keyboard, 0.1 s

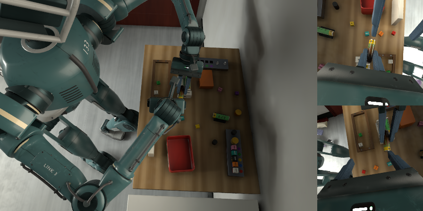R 40 740 380, 3 81 58, 100 0 -5, 99. L 103 757 436, -10 86 -49, -98 -1 19, 17. Base. Camera 841, 1 90 44, 100 -2 0

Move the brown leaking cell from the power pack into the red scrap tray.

R> a25 r5 s16 k1 z11 L> a1 s29 e3 x16
